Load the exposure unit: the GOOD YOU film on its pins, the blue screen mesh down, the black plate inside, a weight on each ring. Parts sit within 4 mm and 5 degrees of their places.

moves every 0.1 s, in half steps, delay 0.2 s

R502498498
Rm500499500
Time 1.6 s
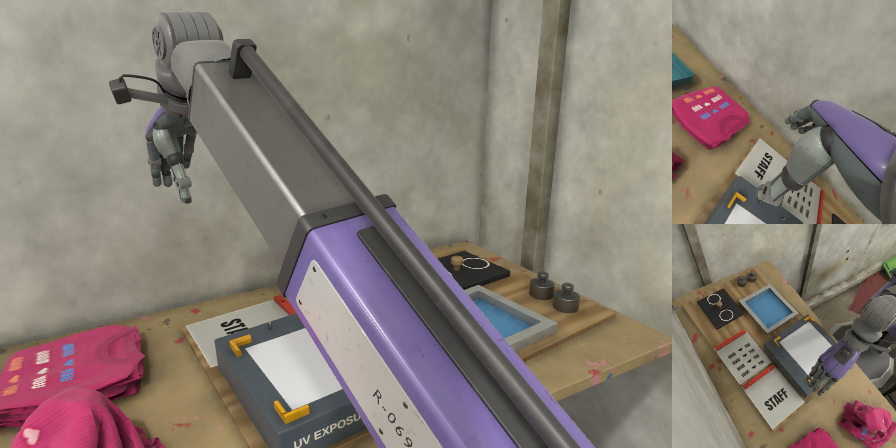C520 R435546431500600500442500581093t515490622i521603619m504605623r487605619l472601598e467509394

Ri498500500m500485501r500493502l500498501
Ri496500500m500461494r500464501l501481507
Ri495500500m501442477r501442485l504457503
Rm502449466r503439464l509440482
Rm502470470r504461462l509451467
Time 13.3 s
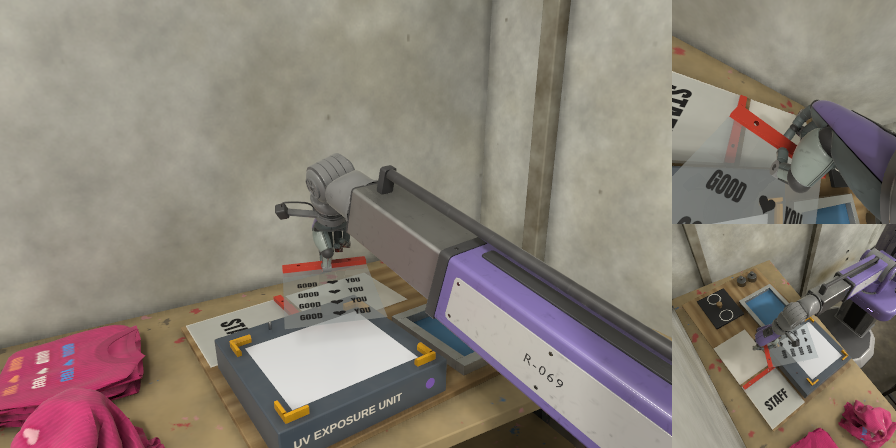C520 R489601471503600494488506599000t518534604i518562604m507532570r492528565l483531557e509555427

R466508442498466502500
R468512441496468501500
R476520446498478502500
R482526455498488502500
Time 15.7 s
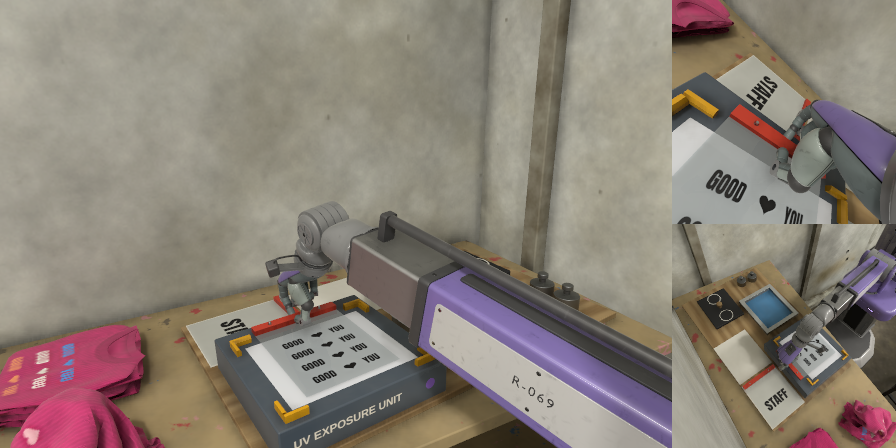C520 R476616449503600492451509587000t518534604i518562604m507533570r492528564l483531556e508568412

R502496500t500499500r499500500
Ri500501500r499500500
R502496500t500499500r500500499
R502492500t500498500i500501500r501500500
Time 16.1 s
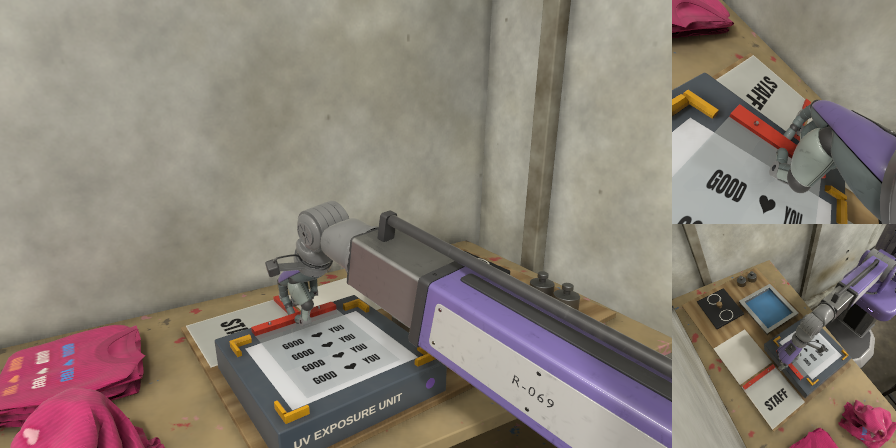C520 R476616449503600492451509587000t518533604i518563605m507533570r492528564l483531556e508568412

R502476498t499494500i499505501m500500501l500500501
R502458498504500501500t500494500m500501508r500501505l500500502
R502446498510500503500t500497500m500501511r499501506l500500508
R502444498513500508500i500501500m500502511r499501509l500501510
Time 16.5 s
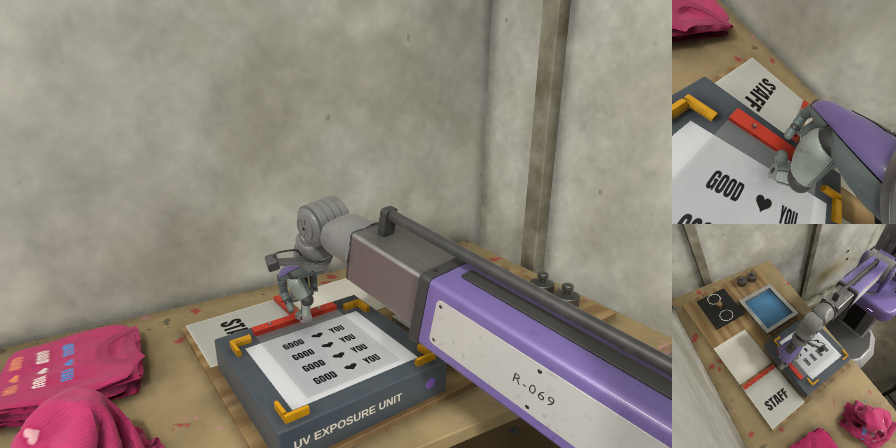C520 R476613449503600492451508587006t517529604i518566605m507533571r493528565l483531557e508566412

R502464498511500506500m500501504r499501505l500500507
R502486498m499501503r500501503l500500505
Rm499501503r500501503l500500504
Rr500501503l500501502
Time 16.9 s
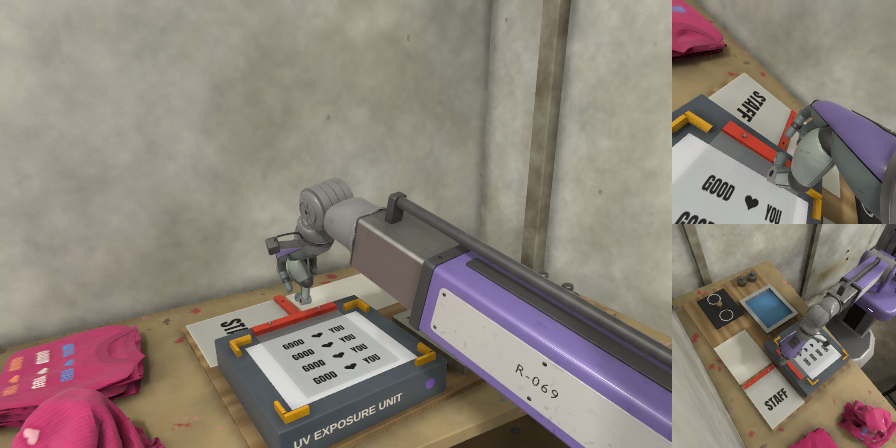C520 R476604449500600500451500587009t517527604i518568605m507534582r492530574l482531566e509560408

Rm500501503l500501502
Rm500501503l500501502
Rt500499501i500501502m500502503r500500501
Rt501495506i499509509m499506508r499501504l500501502
Rt502482514i499521514m498523527r498510524l499503513
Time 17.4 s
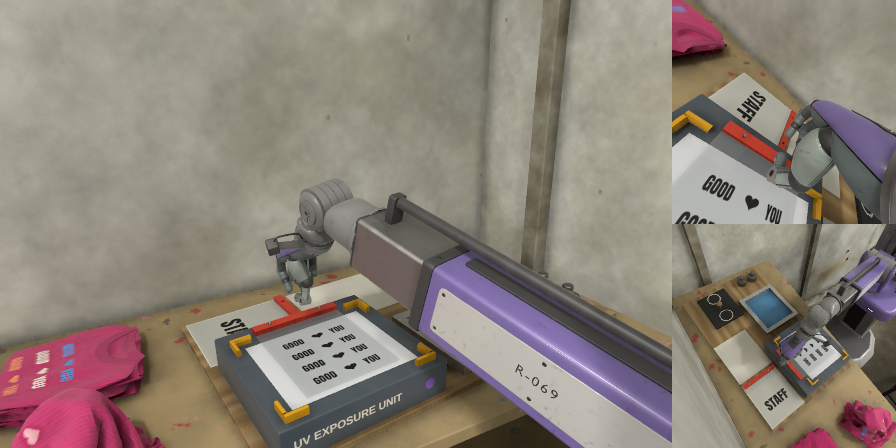C520 R476604449500600500451500587010t517527604i518569605m506535585r492531577l482532569e509560408

Rt500471516i502529511m498552535r496538542l494523531
Rt499471511i502525504m499559527r496561537l489552532
Rt497480504i504511501m500545511r496562518l490559517
Rt498490500i503505499m500523500r500539501l495543501
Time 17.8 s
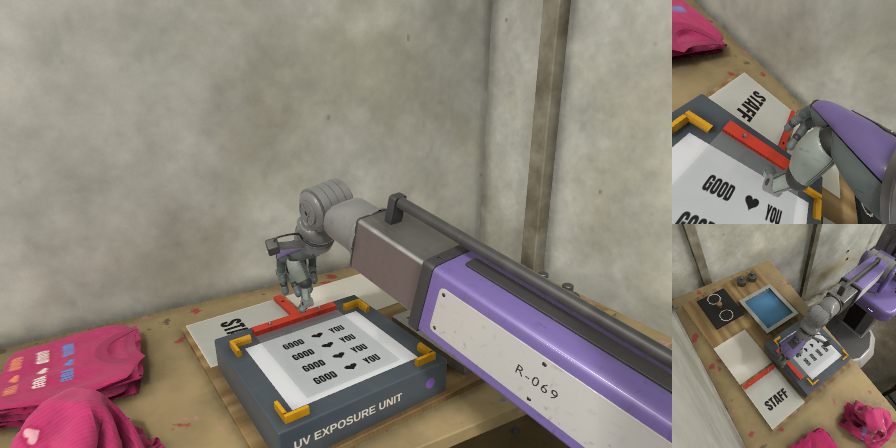C520 R476604449500600500451500587062t519505620i518594620m504570619r488552612l479543593e509560408

Ri502502500m500509499r501518496l499523493
Rt499498500r501507498l501510495
R514494504t499504500i500497501m500497500r501500499l501499501
R532488513t499508500i500494502m500492500r500494500l501494503
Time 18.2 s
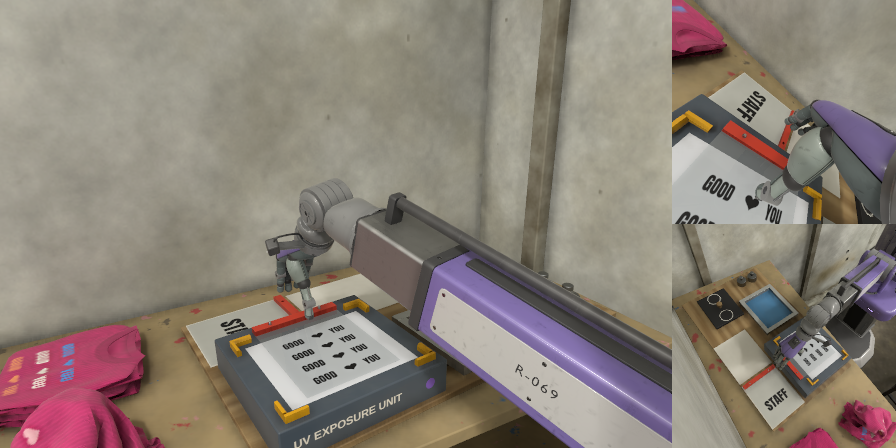C520 R476604449500600500451500587093t516491622i521602619m504603623r487602620l471596601e509560408

R555488524498498500500t499511500i500491503m500489500r500490500
R578494534t500511500i500490503m500489500r500489500l500495502
R591500540498500500500t500511500i500489502m500489500r500489500l500495502
R597504543496500497500t500511500i500489501m500489500r500490500l500495502
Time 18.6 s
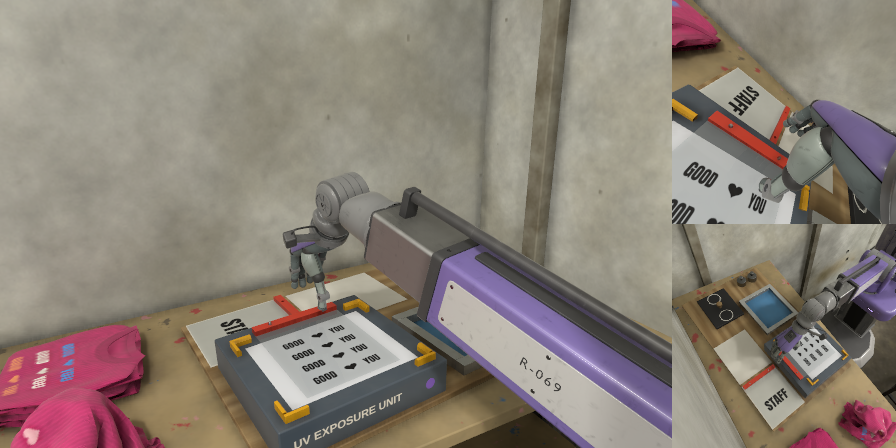C520 R485602453500600499450501587081t515499622i521595621m504595623r487597620l472593602e515559410

R597506543t500509500i500489501m500489500r500490500l500495502
R597508543496500497500t500507500i500489500m500489500r500490500l500493502
R595510540t500505500i500489500m500489500r500490500l500492502
R595512542498500498500t500506500m500494500r500489499l501491502
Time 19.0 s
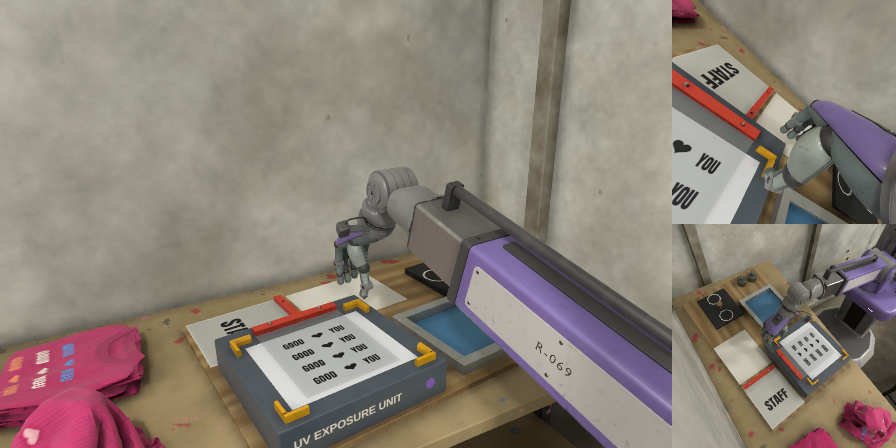C520 R505604461501600497450503587055t515512622i521582623m504582623r488584620l472587605e531559418

R595514542496500497500t500506500i500495500m500495500r500495499l501492502
R595518542497498495500t500507500r500496500l500493501
R591522540t500499500i500497500r500498500l500497500
R589526538498500498500t501511497i500491499m500495499l500498500
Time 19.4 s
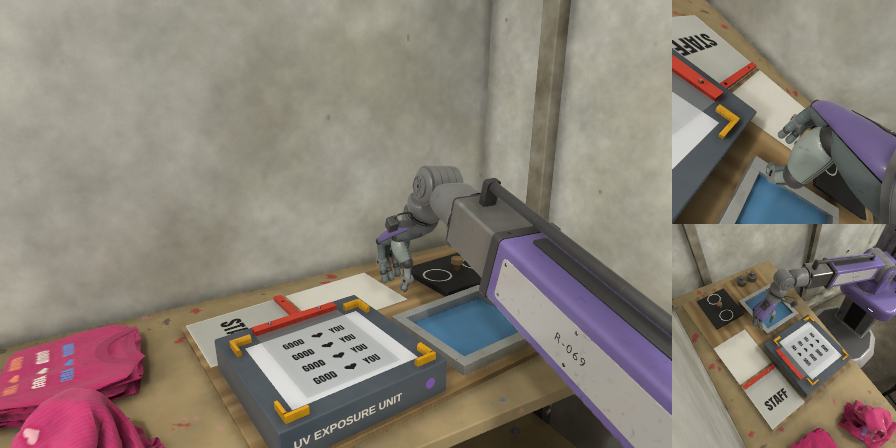C520 R526607470502600494450506586039t515519622i521572623m504573623r488573619l473576607e548561427

R574530531t500501500i500500499m500499500
R553536524t500502500i500501500
R530530513500500498500t499499501i500505500m500502500
R514514504
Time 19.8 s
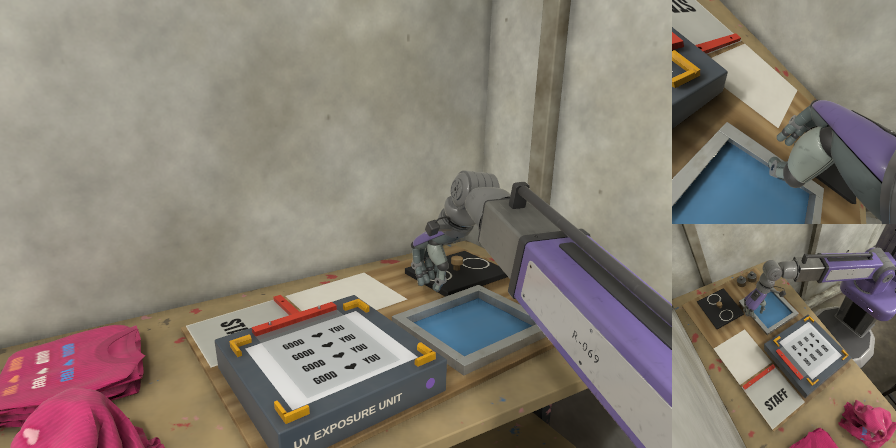C520 R543613478503600493449507586029t516524621i521568622m504569623r488572619l473574607e562565434

Ri500501500
hold
hold
R498514500
R498528500
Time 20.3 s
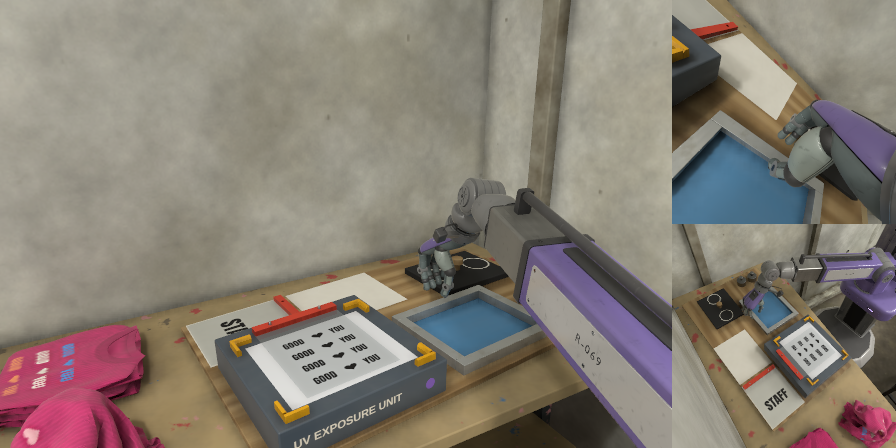C520 R546616479504600493449508586032t515524622i521571623m504571623r488572619l473573607e565568436

R498536500
R498538500
R498530498
R500522498
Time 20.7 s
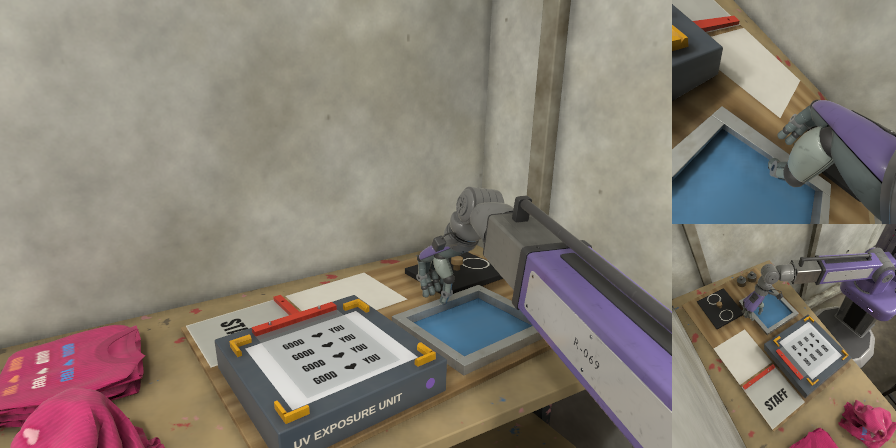C520 R545621479504600493449508586032t515524622i521571623m504571623r488572619l473573608e565573436

hold
hold
hold
Rt500504500i500498500m500497500r500497500l500494500
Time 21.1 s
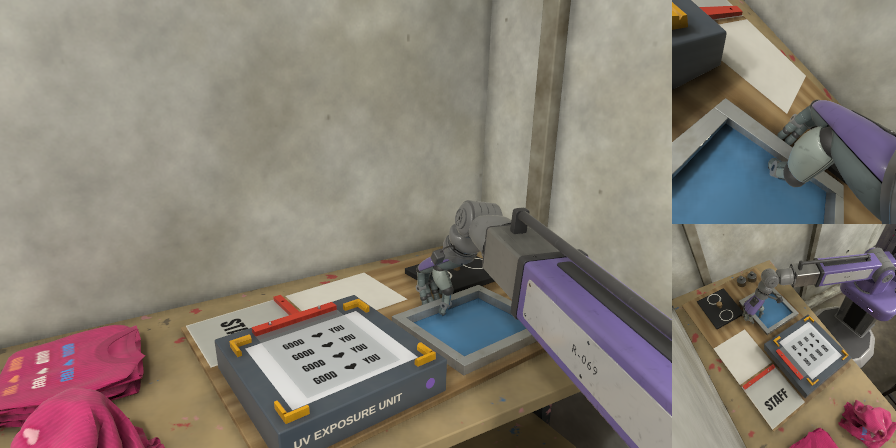C520 R545626479504600493449508586032t515524622i521571623m504571623r488572619l473573608e565577436

Rt500505500i500497500m500496500r500495500l500493500
Rt500505500i500496500m500496500l500493500
Rt500504500i500496500m500496500r500495500l500494500
Rt500504500i500496500m500496500r500495500
Rt500504500i500496500m500496500l500496500
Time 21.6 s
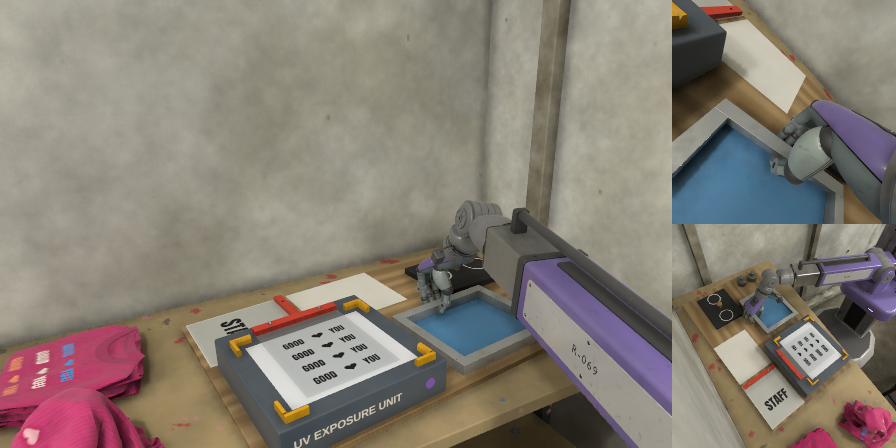C520 R545626479504600493449508586025t515528622i521568623m504567623r488567619l472567608e565577436

Rt500504500i500496500m500496500r500495500l500497500
Rt500499500i500496499m500501500r500501500l500497500
Rt500502499i500499500m499500500r500499500
Rt501513496i500495499m500497499r500498499
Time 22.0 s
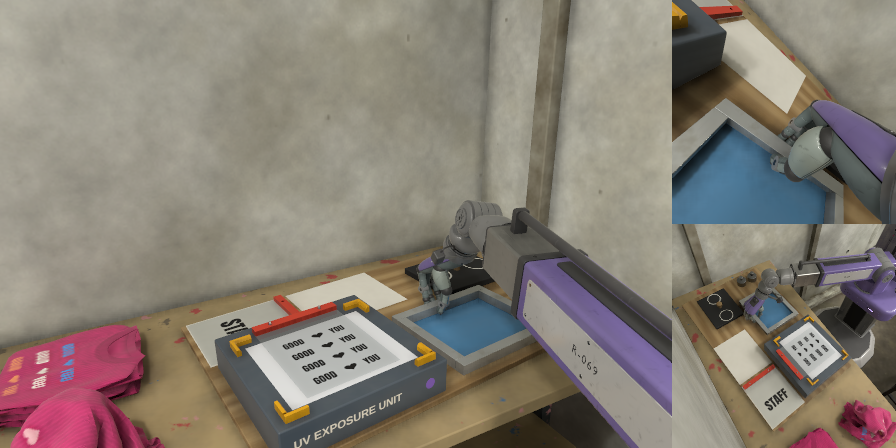C520 R545626479504600493449508586018t515531622i521564623m504564623r488563620l472562608e565577436

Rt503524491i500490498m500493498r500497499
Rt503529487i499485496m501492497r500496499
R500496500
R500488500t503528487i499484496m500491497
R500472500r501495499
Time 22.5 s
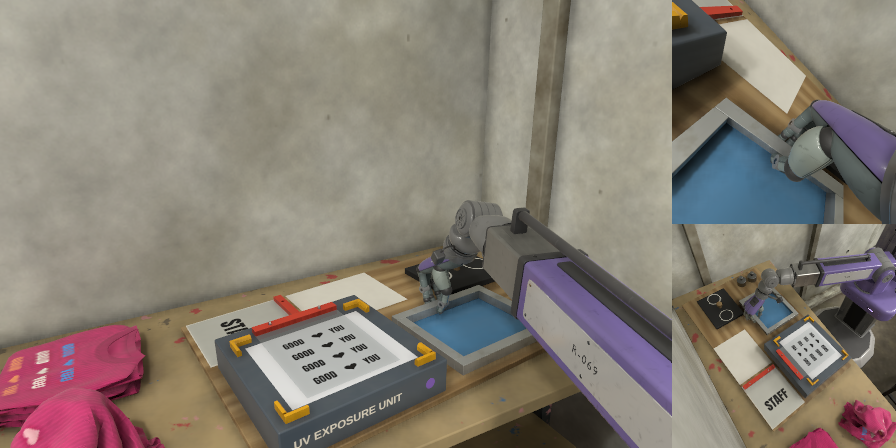C520 R545626479504600493449508586015t515533622i521562623m504563623r487563619l472560608e565577436

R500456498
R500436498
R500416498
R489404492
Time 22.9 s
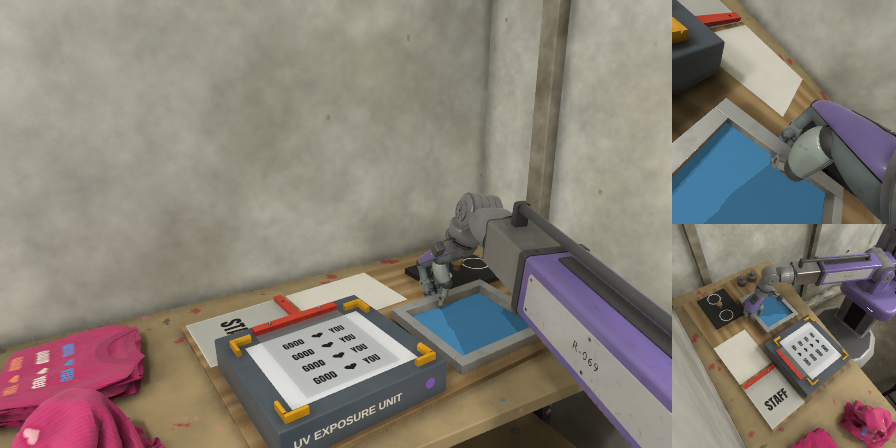C520 R545622479504600493449508586015t515532622i521561622m503562623r488561619l472560608e565573436

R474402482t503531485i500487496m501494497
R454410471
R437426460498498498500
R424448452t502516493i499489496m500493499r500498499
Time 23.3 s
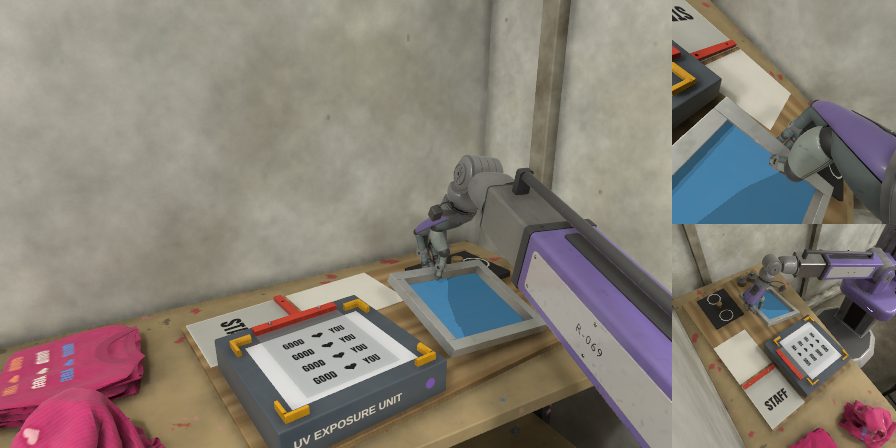C520 R543605478504600494449507586016t515530623i521561622m503561623r488560619l472560608e562557434

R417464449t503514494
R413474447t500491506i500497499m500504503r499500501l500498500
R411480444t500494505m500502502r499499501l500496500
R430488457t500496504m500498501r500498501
